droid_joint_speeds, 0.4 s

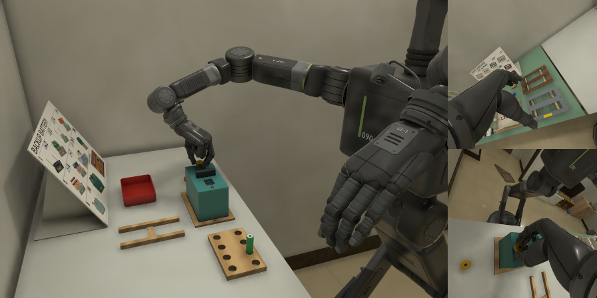R joints 102 58 -114 77 129 -100 -127, 398 -371 125, 0 1 -100, -80 61 0, 17, tips 14 28 124, 25 61 126, 6 59 126, -10 43 56, -22 42 51. L joints 89 62 -50 118 77 -102 48, 418 282 340, 0 0 -100, -100 0 0, 96, tips 15 12 123, 21 -106 124, 4 -106 125, -13 -107 122, -28 -104 102. Torso joints 353. Base. Camera 751 561 627, -38 -82 -42, -91 42 0

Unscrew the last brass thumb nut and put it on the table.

[0.09, 0.27, -0.06, 0.16, 0.20, 0.46, 0.74, 0.74, 0.000, -0.017, 0.001, -0.001, 0.019, 0.000, 0.000, 0.017, 0.001, 0.000, 0.000, 0.000, 0.000, 0.000, 0.000, 0.00, 0.00, 0.00, 0.00, 0.00, 0.00, 0.00, 0.00, 0.000, 0.000, 0.000, 0.000, 0.000, 0.000, 0.000, 0.000, 0.000, 0.000, 0.000, 0.000, 0.000, 0.000, 0.000, -0.001, 0.000, 0.000, 0.000]
